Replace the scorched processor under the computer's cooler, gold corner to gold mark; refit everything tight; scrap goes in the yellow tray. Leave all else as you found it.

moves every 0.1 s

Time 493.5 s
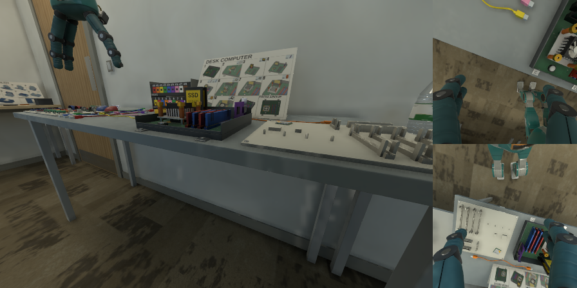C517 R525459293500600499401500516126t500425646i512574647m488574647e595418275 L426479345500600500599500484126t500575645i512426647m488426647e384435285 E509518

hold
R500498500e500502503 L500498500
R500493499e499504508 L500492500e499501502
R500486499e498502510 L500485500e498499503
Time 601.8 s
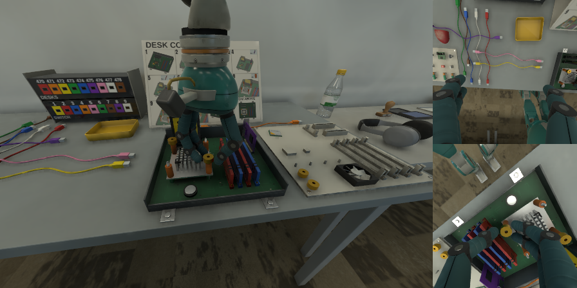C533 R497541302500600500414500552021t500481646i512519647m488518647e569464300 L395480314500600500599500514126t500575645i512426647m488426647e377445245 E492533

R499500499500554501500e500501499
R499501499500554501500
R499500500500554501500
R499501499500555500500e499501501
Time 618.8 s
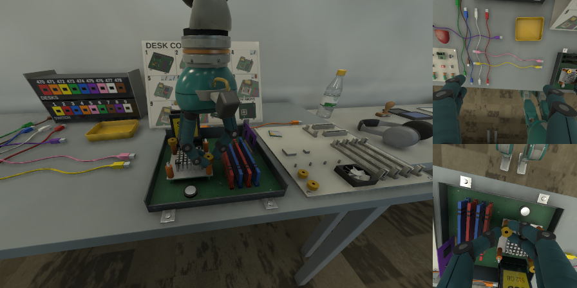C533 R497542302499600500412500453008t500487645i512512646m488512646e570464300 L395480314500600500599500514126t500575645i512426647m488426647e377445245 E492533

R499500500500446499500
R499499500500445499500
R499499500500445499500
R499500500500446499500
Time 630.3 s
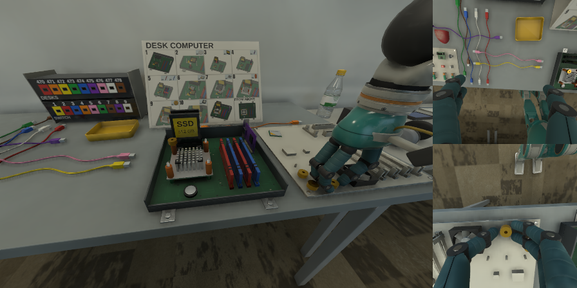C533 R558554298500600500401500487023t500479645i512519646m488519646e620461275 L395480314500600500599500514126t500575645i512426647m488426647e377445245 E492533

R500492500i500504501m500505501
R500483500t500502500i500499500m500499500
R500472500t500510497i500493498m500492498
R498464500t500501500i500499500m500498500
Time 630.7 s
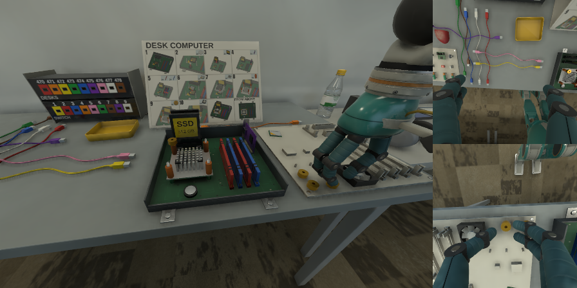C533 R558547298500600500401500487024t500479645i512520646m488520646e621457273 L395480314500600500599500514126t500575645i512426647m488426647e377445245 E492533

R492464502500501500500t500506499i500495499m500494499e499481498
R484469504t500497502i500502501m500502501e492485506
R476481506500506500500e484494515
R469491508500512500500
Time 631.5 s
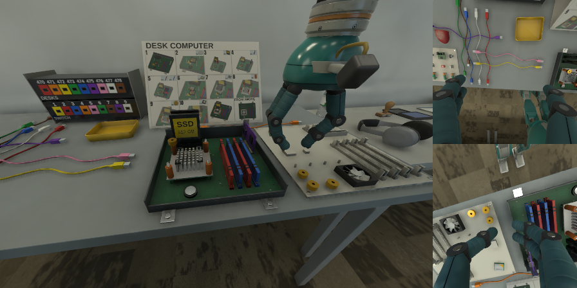C533 R533534304500600500401500513024t500479646i512520646m488520647e602455288 L395481314500600500599500514126t500575645i512426647m488426647e377445245 E492533

R447500512500515500500e451504525
R447500512500515500500e451505521
R448499512501515501500e451505516
R448500512501515501500e451506513
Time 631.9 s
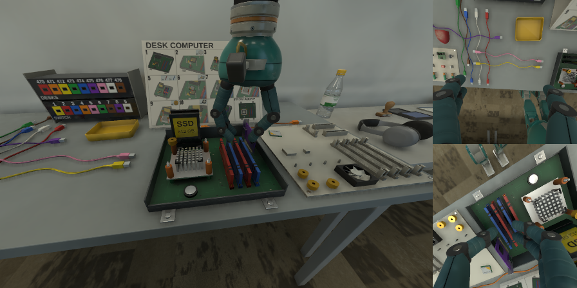C533 R510534309501600500406501535024t500479646i512520646m488520647e581456297 L395480314500600500599500514126t500575645i512426647m488426647e377445245 E492533

R448499512501515501500e450506509
R449501512500515500500e449506506
R453500511500515500500e453505502
R459502509500515501500e459506499
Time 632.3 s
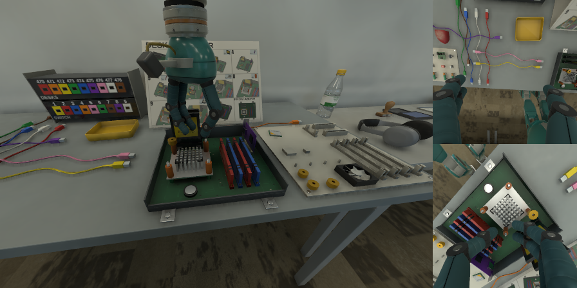C533 R488534315501600499416501555024t500479646i512520646m488520647e559459300 L395480314500600500599500514126t500575645i512426647m488426647e377445245 E492533

R466503508501511501500
R472507507501506501500
R484513504
R495516502
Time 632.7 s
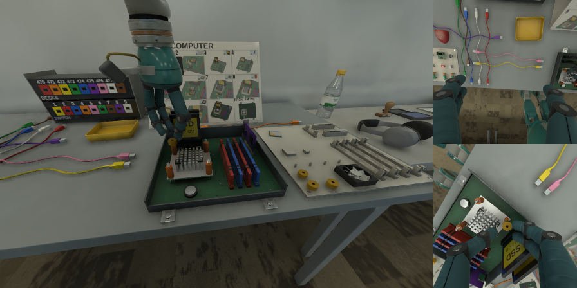C533 R476536317500600500423500564024t500479646i512520646m488520647e547463299 L395481314500600500599500514126t500575645i512426647m488426647e377445245 E492533

R500515501
R501511500
R500506500
hold
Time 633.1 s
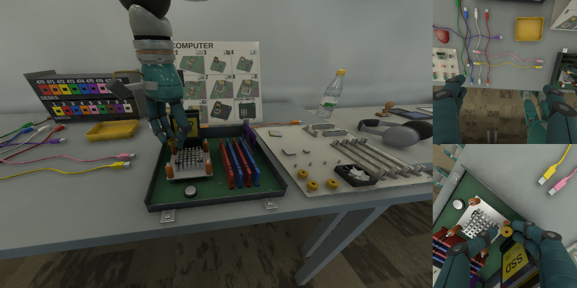C533 R476542318500600500423500564024t500479646i512520646m488520647e546466299 L395480314500600500599500514126t500575645i512426647m488426647e377445245 E492533

hold
hold
Rt500506500i500496500m500495500
hold
Rt500506500i500496500m500495500
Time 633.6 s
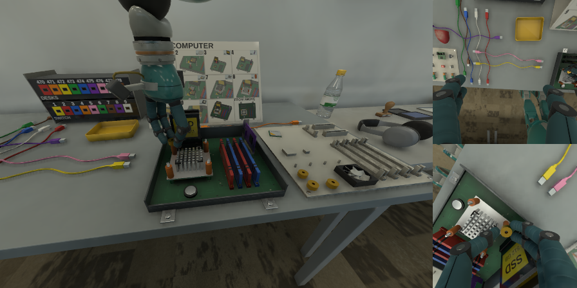C533 R476542318500600500423500564016t500484646i512517646m488516647e546466299 L395480314500600500599500514126t500575645i512426647m488426647e377445245 E492533

Rt500506500i500496500m500495500
Rt500501500i500496500m500495500
R500500500500497499500i500496500m500500499
R500500500500482499500t500506498i500498499m500496498
R501501500499466500500t500513495i500494498m500492497
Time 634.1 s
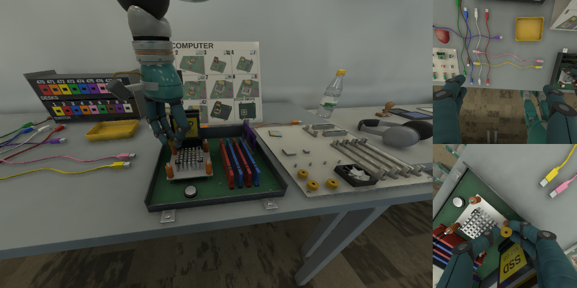C533 R476542318501600500416500555013t500485646i512514647m488515647e546466299 L395480314500600500599500514126t500575645i512426647m488426647e377445245 E492533

R501500501499459500500t500518492i500490496m500488496e501499501
R500500501500457500500t500516493m500488496
R499500501501457500500
R499499501500460500500t500516492i500490495m500487495
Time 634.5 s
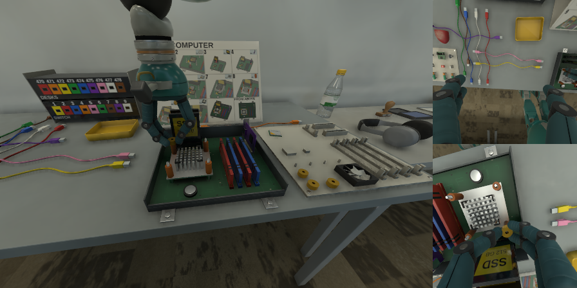C533 R476542318500600500400500496008t500488645i512513646m488513646e547466299 L395480314500600500599500514126t500575645i512426647m488426647e377445245 E492533

R499500500500475499500t500517492i500489495
R499500500500490499500
R499499500500498500500i500490496
hold
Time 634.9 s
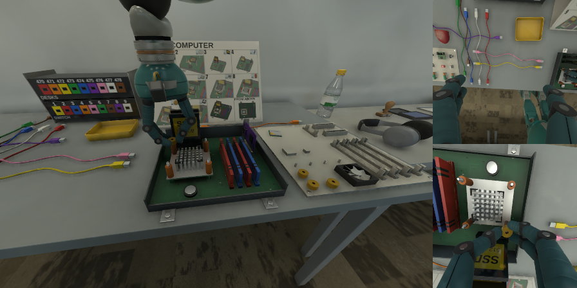C533 R476542318500600500404501473008t500488645i512512646m488513646e546466299 L395480314500600500599500514126t500575645i512426647m488426647e377445245 E492533

R499500500500497500500
R499500500500479500500e499498499
R499499500500463500500t500513494i500492497m500490496
R499499500500471500500t500504498i500497499m500497499
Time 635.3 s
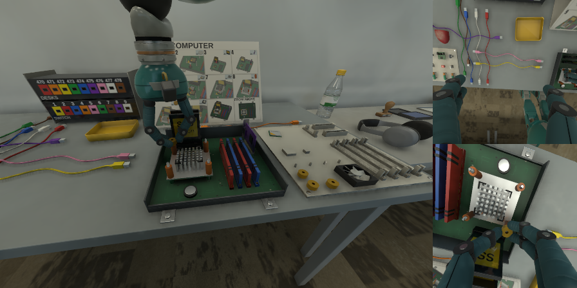C533 R476542318500600501415500447008t500488645i512512646m488513646e547466299 L395480314500600500599500514126t500575645i512426647m488426647e377445245 E492533

R499500499500492500500t500499500i500501500m500501500
R499500499500522500500t500498500i500502500m500502500
R500500499500547500500t500498500i500504500m500504500e499497500
R500500499500558500500t500498500i500504500m500504500
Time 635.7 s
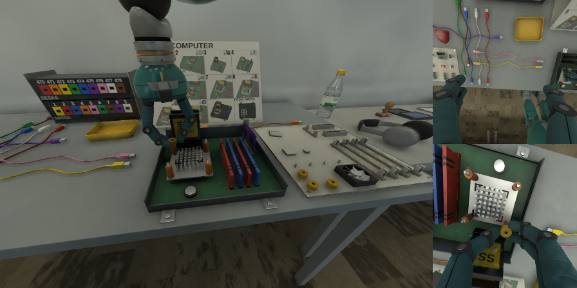C533 R476542318500600500405500470014t500484646i512514646m488516646e546466299 L395480314500600500599500514126t500575645i512426647m488426647e377445245 E492533

R500500499500561501500t500498499i500504500
R500500499500561501500i500501500m500501500e500498500
R501500499500556500500t500505500i500497501m500496500
R500500500500536500500t500504500i500497501m500495500
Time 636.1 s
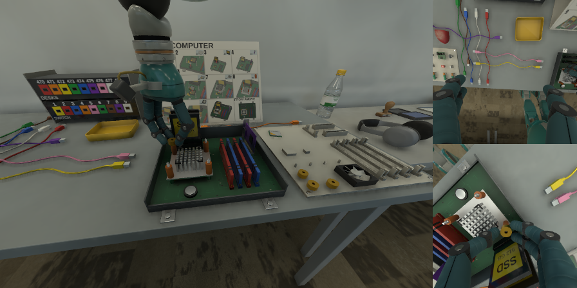C533 R476542318500600500411500545018t500482645i512517646m488518646e546465299 L395480314500600500599500514126t500575645i512426647m488426647e377445245 E492533

Rt500505500i500496500m500495500
R500500500500502500500t500500499i500495500m500501500
R500500500500496500500i500495500m500501500
R500500500500475500500t500504499i500498499m500496499
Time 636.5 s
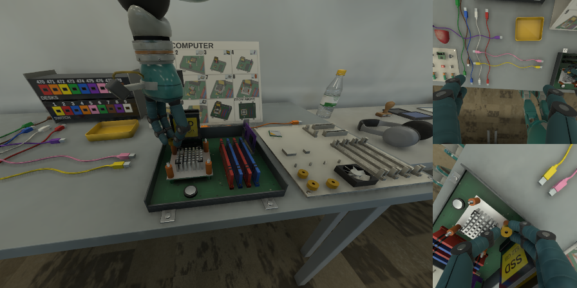C533 R476542318500600500421500562013t500485645i512514647m488516647e546466299 L395480314500600500599500514126t500575645i512426647m488426647e377445245 E492533

R501500501500453500500t500511496i500494497m500491497e501500500
R501500501500442499500
R500500502500440499500t500512495i500493497m500491497
R500500502500439500500t500513494i500492496m500489496e500501501
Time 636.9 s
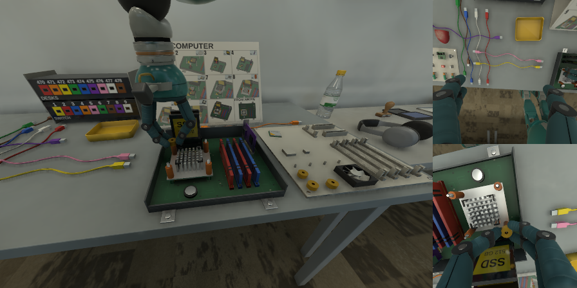C533 R476542318501600500401501489010t500486645i512512646m488514647e546467299 L395481314500600500599500514126t500575645i512426647m488426647e377445245 E492533

R499500501500444500500t500510496i500493497m500492497
R499500501500464500500t500503499i500498499m500497499
R499499500500491500500t500499500i500501500m500501500
R500500500500523500500t500498500i500503500m500503500
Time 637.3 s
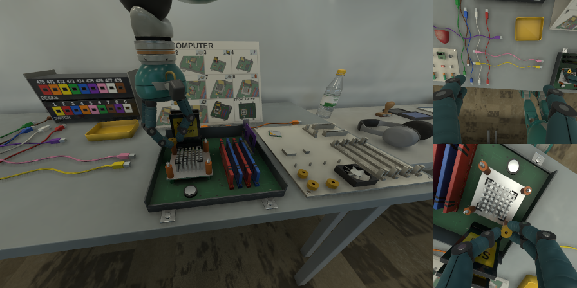C533 R476542318500600500419500441012t500485645i512513646m488515647e547467299 L395480314500600500599500514126t500575645i512426647m488426647e377445245 E492533

R500500499500547500500t500497500i500504500m500504500e499497500
R500500499500558500500t500497500
R500500499500560500500i500503500
R500501499500560501500t500498500e500498500
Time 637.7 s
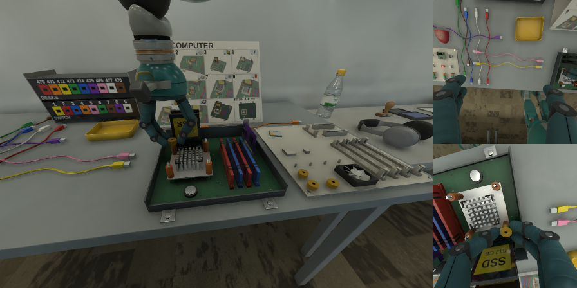C533 R476542318500600500400500504018t500482645i512516646m488518647e546466299 L395480314500600500599500514126t500575645i512426647m488426647e377445245 E492533

R500500499500556501500t500504500i500497501m500495500
R500499499500536500500
R500500499500514500500t500505500i500496500m500495500
Rt500505500i500494500m500495500
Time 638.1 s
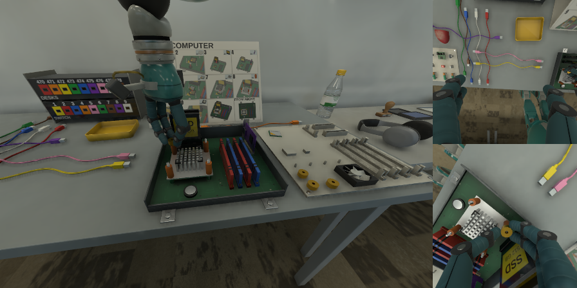C533 R476542318500600500423500563013t500485645i512515647m488515647e546466299 L395480314500600500599500514126t500575645i512426647m488426647e377445245 E492533

R500500500500496500500t500499500i500494500m500499500
R500500501500475500500t500506498i500495498m500495498
R501501501500452500500t500513494i500492495m500490495e500500500
R501501501500442499500i500493496m500491496
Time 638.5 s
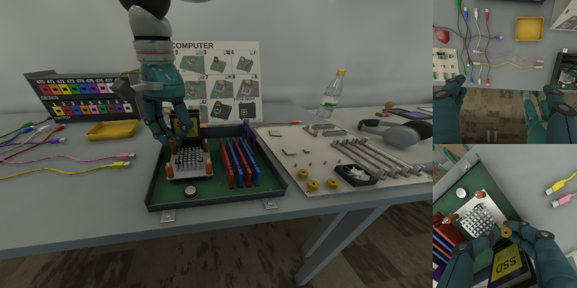C533 R476542318500600500406500533009t500487645i512512646m488513646e546466299 L395480314500600500599500514126t500575645i512426647m488426647e377445245 E492533

R500500501500440499500i500492497m500491497
R499500501500440499500t500513494i500490496m500490496
R499499501500443500500t500510495i500493497m500492497e500500501
R499499500500464500500t500503499i500498499m500497499
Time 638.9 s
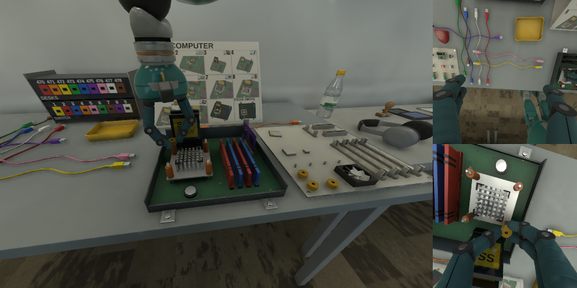C533 R476542318500600500414500449008t500487645i512512646m488513646e546467299 L395480314500600500599500514126t500575645i512426647m488426647e377445245 E492533

R499500500500490500500t500499500i500501500m500501500
R500499499500522500500t500498500i500503500m500503500
R500500499500547500500t500497500i500504500m500504500e500498500
R500500499500558500500t500497500i500504500m500504500
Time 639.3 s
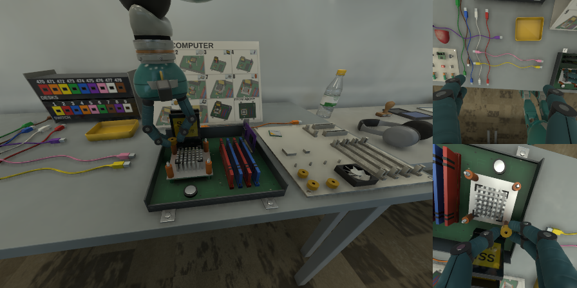C533 R476542318500600500405500470015t500484645i512515646m488516646e546466299 L395480314500600500599500514126t500575645i512426647m488426647e377445245 E492533

R500500499500560501500
R500500499500561501500m500501500e500497499
R500501499500557501500t500504500i500497500m500496500
R500500500500536500500t500505500i500496500
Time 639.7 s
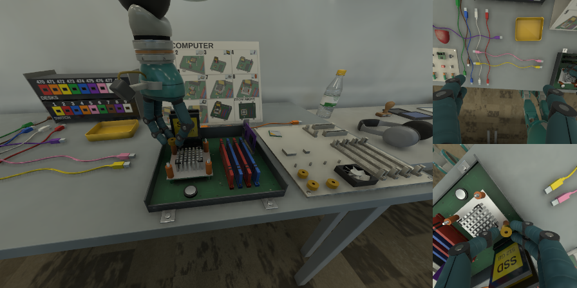C533 R476542318500600500416500554018t500483645i512517646m488517646e546465299 L395480314500600500599500514126t500575645i512426647m488426647e377445245 E492533

Rt500505500m500496500
R500500500500502500500i500496500m500501500
R500500500500496500500t500504498i500498499m500497499
R500500500500475500500t500510495i500494497m500492497
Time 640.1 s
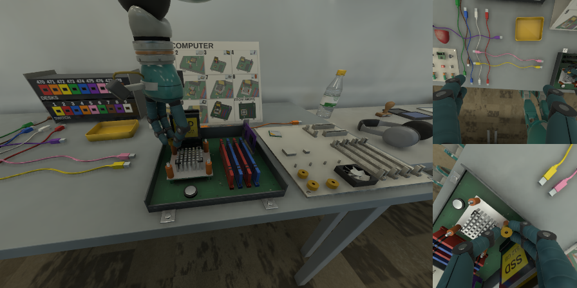C533 R476542318500600500422500563013t500485646i512514647m488516647e546466299 L395481314500600500599500514126t500575645i512426647m488426647e377445245 E492533

R500500501500453500500t500512494i500492496m500490496e500500501
R500499501500442500500t500511495i500492497m500491497
R500499501500440499500
R499499501500439499500t500513495i500492497m500491497e499500499
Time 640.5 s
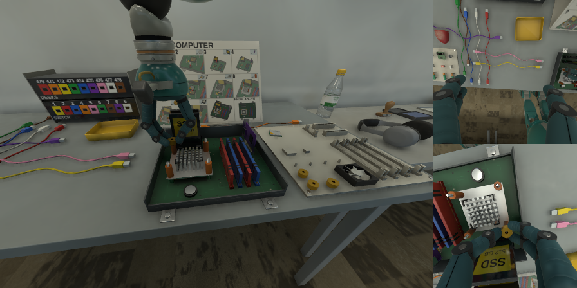C533 R476542318500600500401500489010t500487645i512513646m488514646e547466299 L395480314500600500599500514126t500575645i512426647m488426647e377445245 E492533

R499499501500443500500t500510496i500493498m500492497
R499499500500464500500t500503499i500498499m500498499
R500499500500491500500t500499500i500501500m500501500
R500499499500523500500t500498500i500502500m500502500
